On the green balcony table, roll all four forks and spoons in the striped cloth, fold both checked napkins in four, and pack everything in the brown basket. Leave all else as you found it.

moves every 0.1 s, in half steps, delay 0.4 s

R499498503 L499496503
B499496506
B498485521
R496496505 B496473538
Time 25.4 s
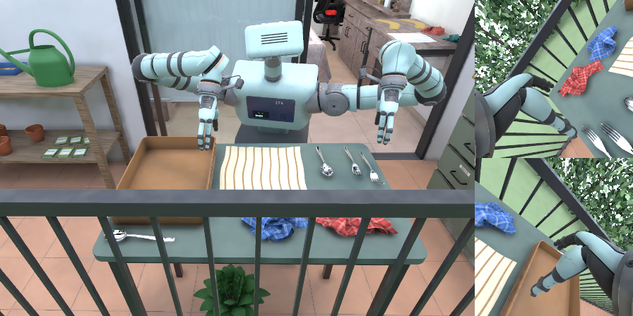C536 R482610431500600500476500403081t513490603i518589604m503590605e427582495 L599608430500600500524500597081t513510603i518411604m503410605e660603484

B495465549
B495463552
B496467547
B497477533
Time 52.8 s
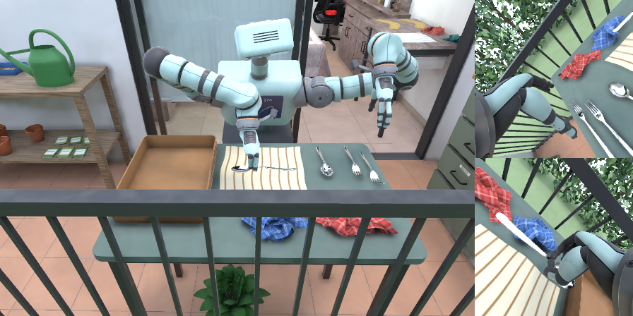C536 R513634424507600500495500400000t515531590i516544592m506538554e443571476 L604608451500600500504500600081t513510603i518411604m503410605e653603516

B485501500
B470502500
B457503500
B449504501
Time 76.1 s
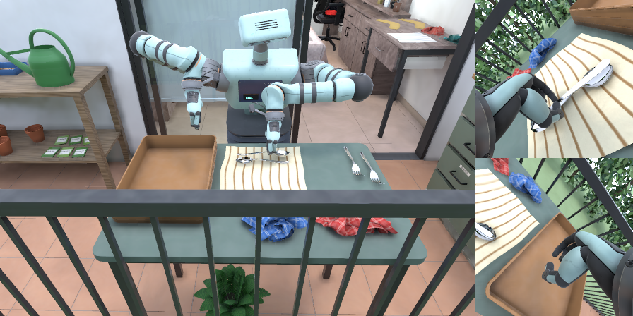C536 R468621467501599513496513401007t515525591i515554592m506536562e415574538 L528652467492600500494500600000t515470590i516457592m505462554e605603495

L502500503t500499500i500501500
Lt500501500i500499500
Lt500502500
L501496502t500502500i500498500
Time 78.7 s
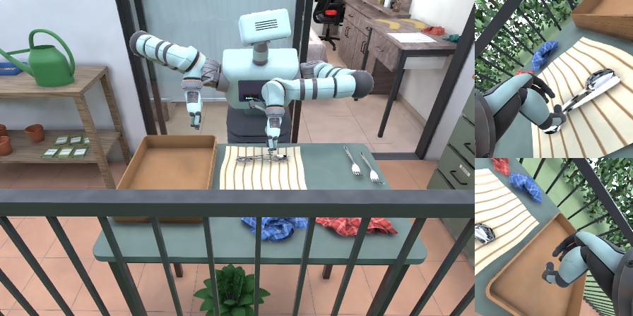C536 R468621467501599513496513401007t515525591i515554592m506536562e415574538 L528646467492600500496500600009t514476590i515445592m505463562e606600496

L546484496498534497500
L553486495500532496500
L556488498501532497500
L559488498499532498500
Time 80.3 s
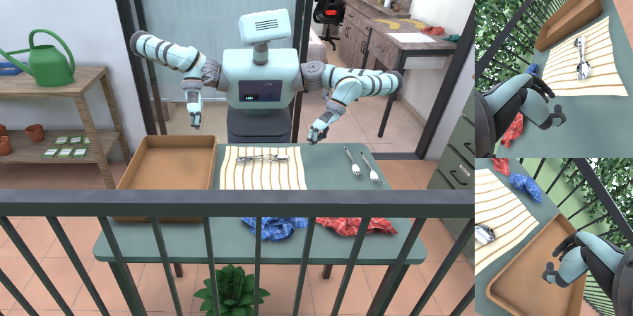C536 R469621467501599513496513401007t515525591i515554592m506536562e415574538 L568639463500600500580500560009t514476590i515445592m505463562e644610520

L546504499500528500500
L546504499502530499500
L546506499501530497500
L546506499499528498500
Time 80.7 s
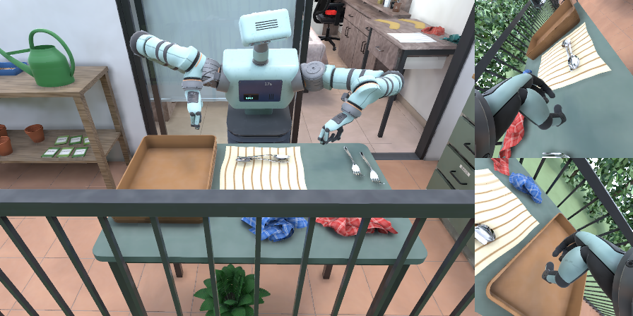C536 R469621467501599513496513401007t515525591i515554592m506536562e415574538 L580640462500600499592500538009t514476590i515445592m505463562e647612525

L546506499500528500500
L546508499500528500500
L541510499499526498500
L524506502501516497500
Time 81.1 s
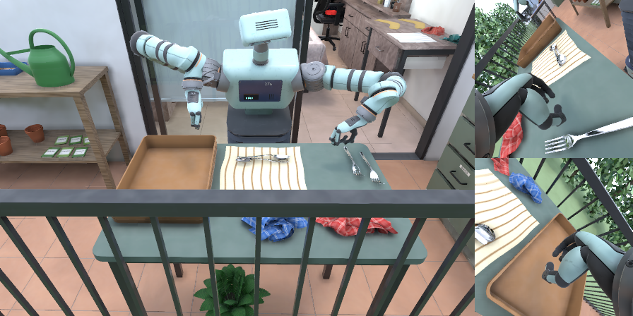C536 R469621467501599513496513401007t515525591i515554592m506536562e415574538 L590641461500600500599500516009t514476590i515445592m505463562e648614525

hold
L499496503
hold
hold
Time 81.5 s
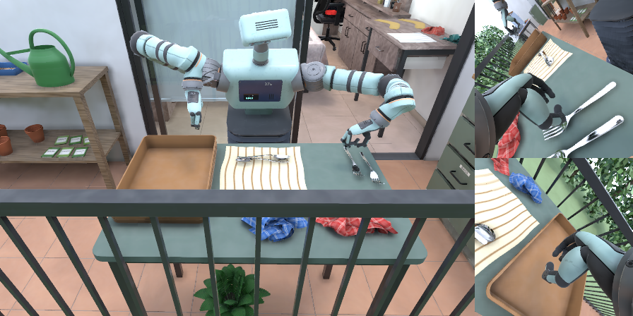C536 R469621467500599513496513401007t515525591i515554592m506536562e415574538 L600644461500600499600500496009t514476590i515445592m505463562e647615524

hold
hold
L497496502
hold
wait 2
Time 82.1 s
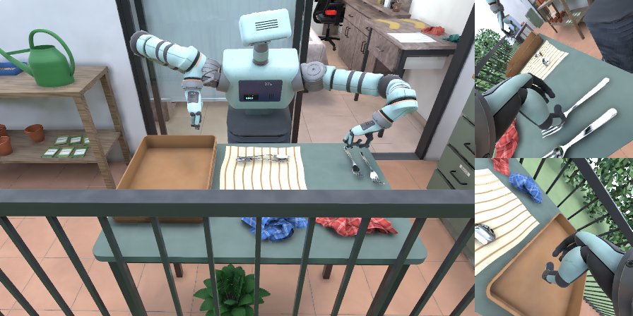C536 R469621467500599513496513401007t515525591i515554592m506536562e415574538 L600644461500600500600500496009t514476590i515445592m505463562e647615524

L499512503
L501526502
L503530501
L501526502
L499522503
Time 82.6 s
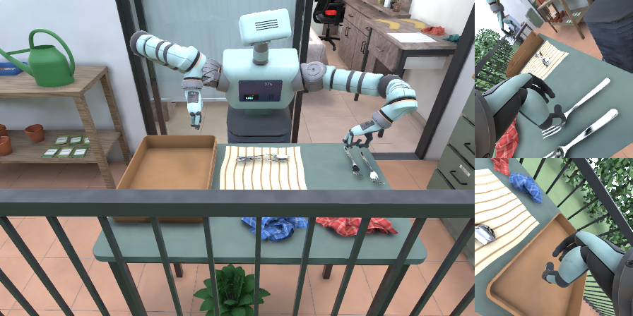C536 R469621467500599513496513401007t515525591i515554592m506536562e415574538 L600644461500600500600500496009t514476590i515445592m505463562e647616524

L499520503
L500516504
L499514503
L501512502
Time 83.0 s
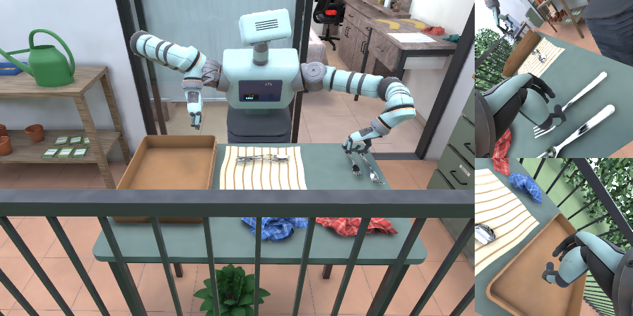C536 R469621467500599513496513401007t515525591i515554592m506536562e415574538 L600651461500600500600500496009t514476590i515445592m505463562e648619524

L501510502
L499506503
L498504501
hold
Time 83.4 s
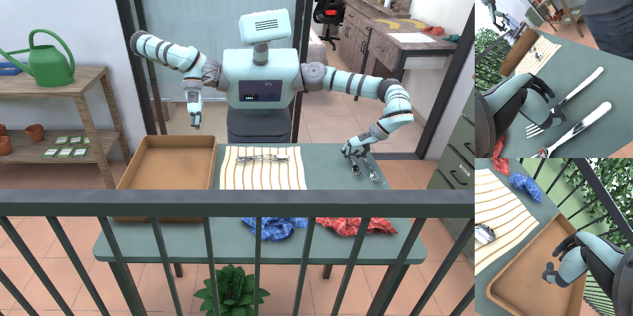C536 R469621467501599513496513401007t515525591i515554592m506536562e415574538 L600655461500600500600500496009t514476590i515445592m505463562e648620525

L499498503
hold
hold
Lt500497500i500503500
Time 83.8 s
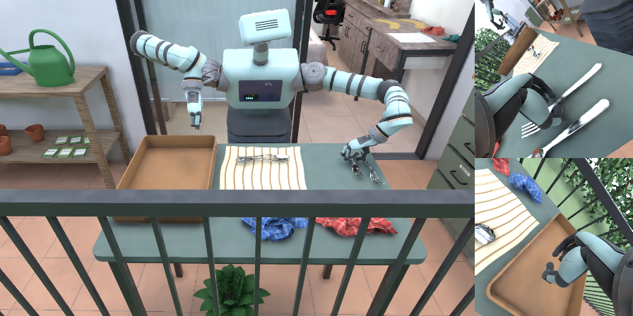C536 R469621467500599513496513401007t515525591i515554592m506536562e415574538 L601658460500600500600500496009t514476590i515445592m505463562e648621525

Lt500495500i500505500
Li501505500
Li501505500
Li501505500
Lt500499500i500505500
Lt500498500i500505500
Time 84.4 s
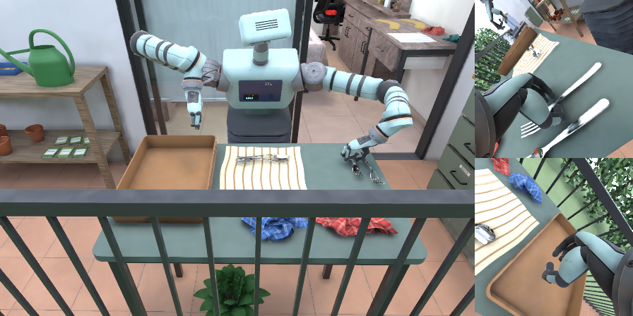C536 R469621467500599513496513401007t515525591i515554592m506536562e415574538 L601658461500600500600500496005t515473590i515448592m505463562e648621525

Lt500497500i500505499
Lt500496500
Lt500499499i500502499
Lt501497497i501504497m500500498
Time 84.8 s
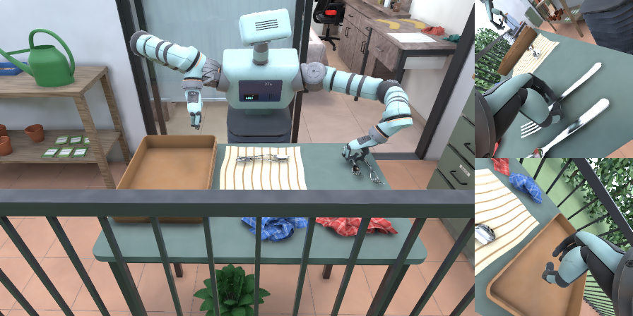C536 R469621467500599513496513401007t515525591i515554592m506536562e415574538 L601658461500600500600500496000t515471591i516454592m505463562e648621525

Li501505497m500500497
Lt501495497
Lm500500497
hold
Lt500495498m500500497
hold
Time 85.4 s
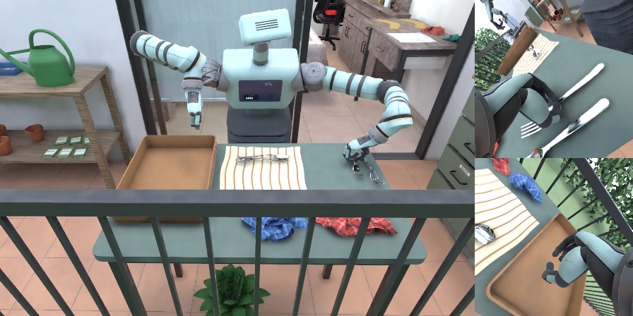C536 R469621467500599513496513401007t515525591i515554592m506536562e415574538 L601658461500600500600500496000t515471590i516456592m505463559e648621525

hold
L499490503m500500498
L499482503
L499478503
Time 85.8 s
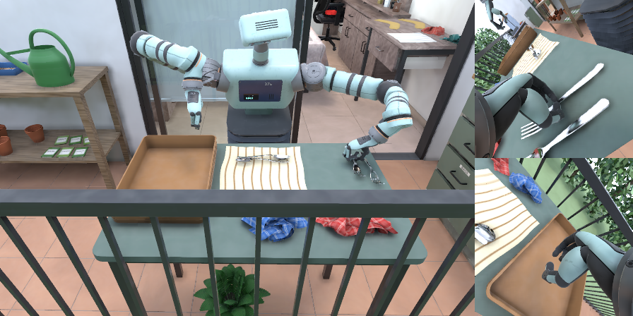C536 R469621467500599513496513401007t515525591i515554592m506536562e415574538 L601658461500600500600500496000t515471591i516456592m506463556e648621525

L499480503
L499480503
L498480501
L498480501
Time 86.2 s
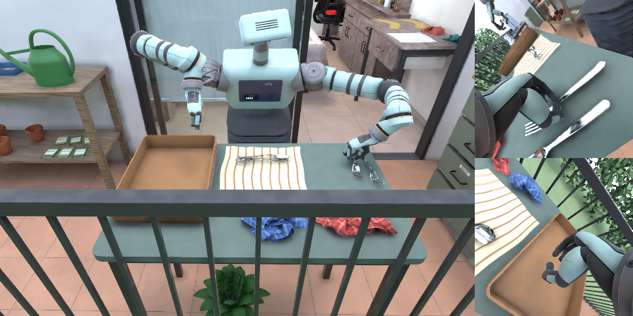C536 R469621467500599513496513401007t515525591i515554592m506536562e415574538 L601656461500600500600500496000t514471591i516456592m506463555e648621525

L499480503
hold
L499494503
hold
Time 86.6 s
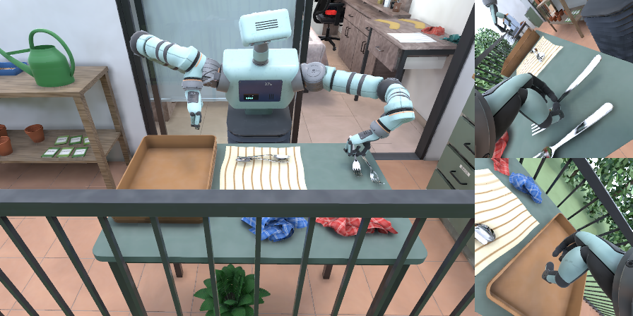C536 R469621467500599513496513401007t515525591i515554592m506536562e415574538 L600651460500600500600500496000t514471591i516456592m506463554e648619524

hold
L497486502
L497474502
L495472503
L493474504
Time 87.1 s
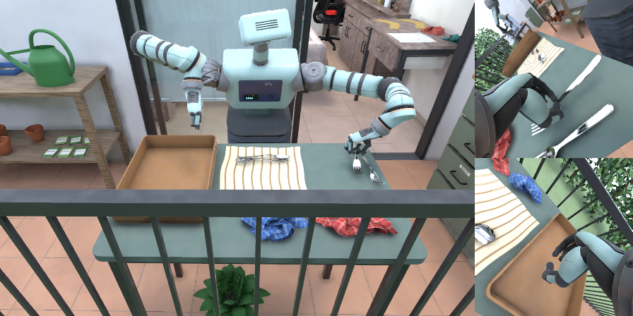C536 R469621467500599513496513401007t515525591i515554592m506536562e415574538 L601650461500600500600500496000t514471591i516456592m506463554e648618524

L493474504
L492476502
L488478503500494500500
L481480504498486501500
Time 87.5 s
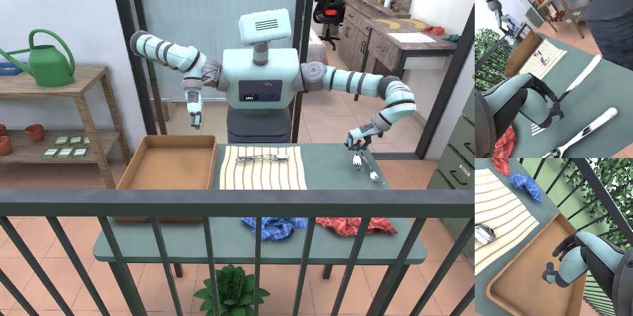C536 R469621467500599513496513401007t515525591i515554592m506536562e415574538 L600645461500600500600500496000t514471591i516456592m506463554e647616524

L474480503498482501500
L470482504500482500500
L465482504500482500500e496488498
L464484505499484503500
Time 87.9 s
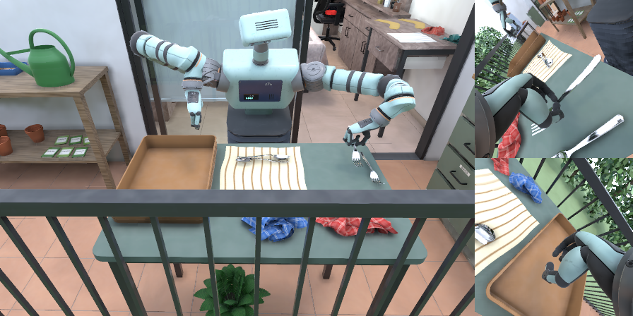C536 R469621467500599513496513401007t515525591i515554592m506536562e415574538 L597641461500600500600500501000t514471591i516456592m506463554e647614524

L477490504499490503500
hold
L498496501
hold
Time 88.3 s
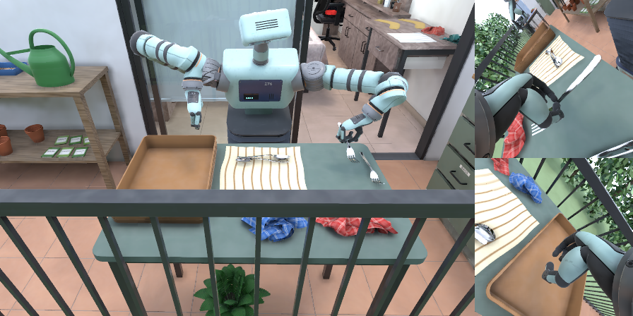C536 R469621467501599513496513401007t515525591i515554592m506536562e415573538 L590638461500600500599500515000t514471591i516456592m506463554e647612524

L495496503499498498500
L466496506498486497500
L438496508498472497500
L427496510496468498500
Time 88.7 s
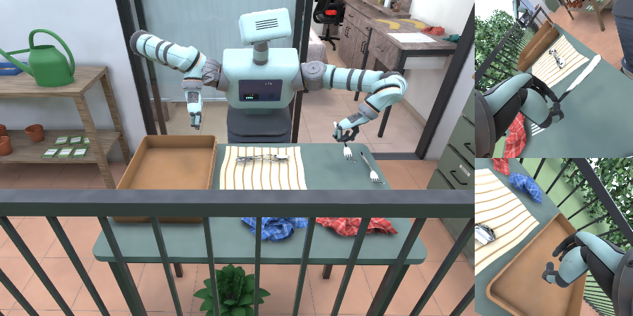C536 R469621467500599513496513401007t515525591i515554592m506536562e416573538 L589638461499600500599501516000t514471591i516456592m506463554e647612524

L424496509495468496500
L427498510495466496500
L432496509496466498500
L435496507496468498500t502495498i501504498m500499500
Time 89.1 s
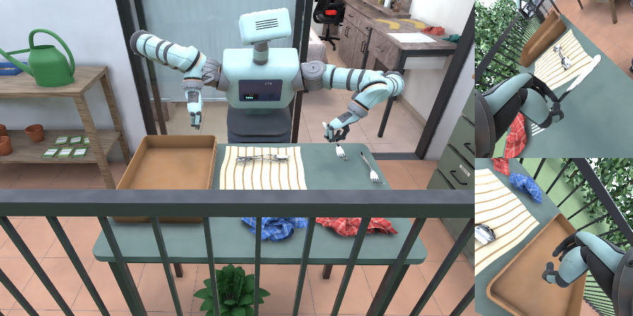C536 R469621467500599513496513401007t515525591i515554592m506536562e416573538 L578638462502600498594498533000t514471591i516456592m506463554e645611522

L437498506496468498500
L439498507496466498500
L442498508496466498500
L447498508495468496500
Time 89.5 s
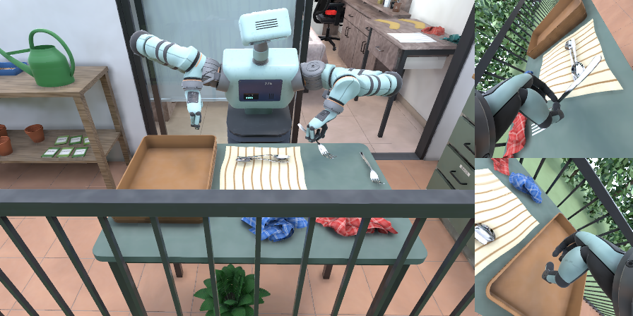C536 R469621467500599513496513401007t515525591i515554592m506536562e416573538 L562638463507600497583496556000t514471591i516456592m506463554e640609515

L449498508497468495500
L451498507498466497500
L455498505496466498500
L457498506496468498500
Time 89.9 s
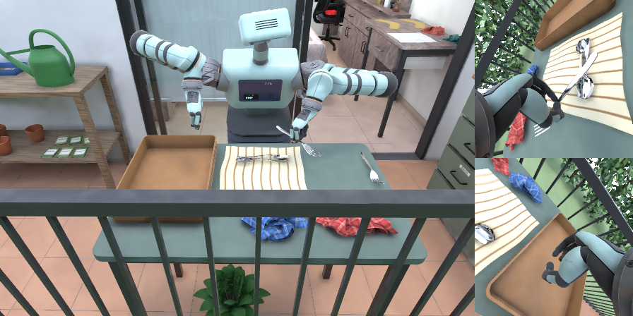C536 R469621467500599513496513401007t515525591i515554592m506536562e416573538 L550638465511599496566496575000t515470591i516455592m506462554e630605507

L462500506496468498500
L466500506495466496500
L469500506495466496500
L472498504495468496500
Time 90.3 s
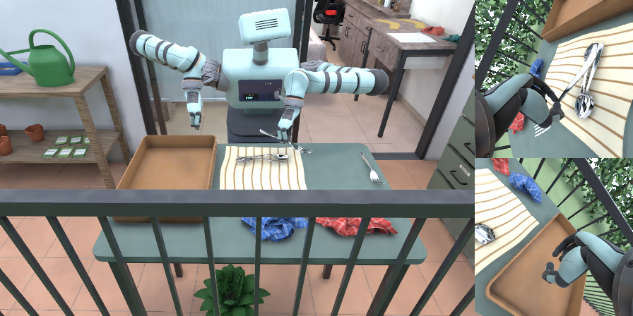C536 R469621467501599513496513401007t515525591i515554592m506536562e416573538 L539639466515599497545496589000t515470591i516455592m506462554e617599501

L477500504495468496500
L480500505496466498500
L482500506498468497500
L486504504498480497500
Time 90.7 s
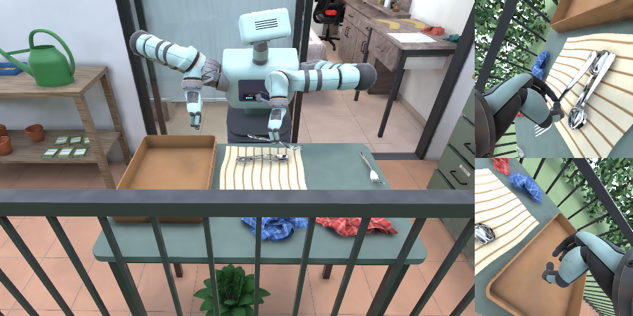C536 R468621467501599513496513401007t515525591i515554592m506536562e416573538 L532639466519598498521498598000t515470591i516455592m506462554e604592497

L489508504499490498500
L491512505499494498500
L492516502499496498500
L492520502501496497500
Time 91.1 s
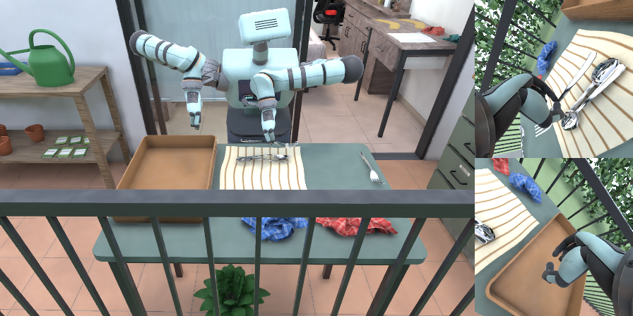C536 R468621467501599513496513401007t515525591i515554592m506536562e416573538 L528640467522598500499500600000t515470591i516455592m506462554e593587497

L493522504501494497500
L496524505500494500500
L499522503500494500500
L501512502
